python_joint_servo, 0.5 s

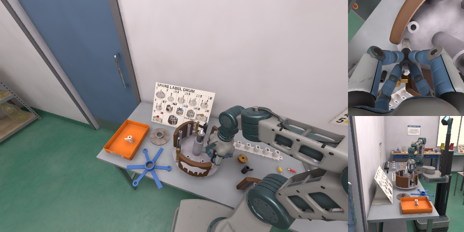R joints 34 -81 -16 134 0 62 46, 354 76 175, 0 0 -100, 100 1 0, 19, tips 0 -18 157, 20 0 157, 0 20 157, -20 0 157. Torso joints 586. Base. Camera 18 186 741, 68 20 -71, 28 -96 0
arm.servo_j([0.592, -1.417, -0.283, 2.345, 0.003, 1.084, 0.809])
arm.gripper.move(0.019)
arm.move_thumb(0.000, -0.018, 0.157)
arm.move_index(0.020, 0.000, 0.157)
arm.move_middle(0.000, 0.020, 0.157)
arm.move_ring(-0.020, 0.000, 0.157)
torso.move(0.586)
base.move(0.000, 0.000, 0.000)

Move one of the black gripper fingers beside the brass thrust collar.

arm.servo_j([0.571, -1.394, -0.366, 2.147, 0.005, 1.363, 0.805])
arm.gripper.move(0.004)
arm.move_thumb(0.000, -0.006, 0.151)
arm.move_index(-0.001, 0.000, 0.145)
arm.move_middle(0.000, -0.001, 0.146)
arm.move_ring(0.000, 0.000, 0.146)
